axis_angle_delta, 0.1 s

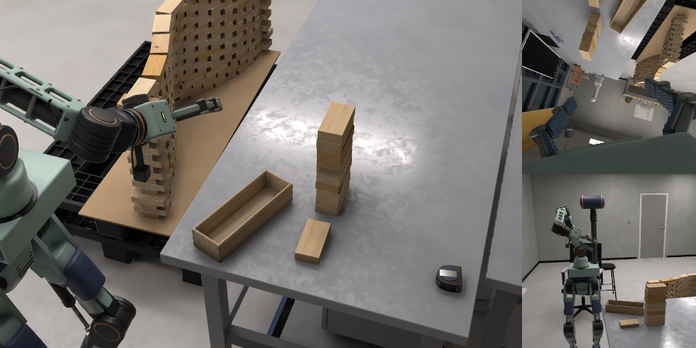R 446 112 492, 10 87 -48, -87 -16 -47, 138. Camera 971 -830 1306, -27 69 -67, 94 35 -3

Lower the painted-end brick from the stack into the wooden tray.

position: 1.8 3.9 -1.5; rotation: -0.74 -0.55 0.38 9.2
